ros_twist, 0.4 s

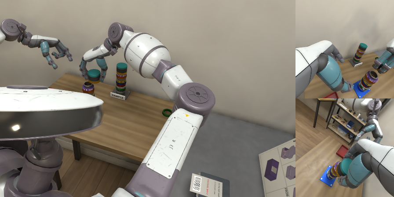R 664 330 210, 0 -1 -100, -37 93 0, 49, tips 21 23 153, 31 92 155, 5 92 154. L 651 531 217, 3 -71 -70, -100 -3 -1, 50, tips 21 -10 154, 21 -106 155, 8 -54 93. Camera 16 -301 792, 71 36 -61, 53 -84 12

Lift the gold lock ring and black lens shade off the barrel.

right_twist: {linear: {x: 0.069, y: -0.140, z: -0.113}, angular: {x: -0.01, y: -0.02, z: -1.40}}
right_gripper: {position: 0.034}
right_thumb: {thumb_x: 0.000, thumb_y: 0.000, thumb_z: 0.000}
right_index: {index_x: 0.000, index_y: 0.000, index_z: 0.000}
right_middle: {middle_x: 0.000, middle_y: 0.000, middle_z: 0.000}
left_twist: {linear: {x: 0.002, y: -0.001, z: 0.000}, angular: {x: 0.00, y: 0.00, z: 0.00}}
left_gripper: {position: 0.050}
left_thumb: {thumb_x: 0.000, thumb_y: 0.000, thumb_z: 0.000}
left_index: {index_x: 0.000, index_y: 0.000, index_z: 0.000}
left_middle: {middle_x: 0.000, middle_y: 0.000, middle_z: 0.000}
